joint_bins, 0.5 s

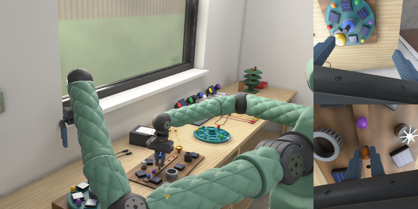R joints 87 1 -92 92 86 -88 151, 649 287 46, 0 0 -100, 87 50 0, 16. L joints -14 87 41 105 94 -117 15, 546 715 309, 0 0 -100, 0 100 0, 110. Torso joints 556. Base. Camera -465 1154 804, 76 -57 -31, -59 -81 4

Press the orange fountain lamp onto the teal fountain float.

138 160 136 152 139 120 120 0 128 128 128 128 128 128 128 255 128 128 128 128
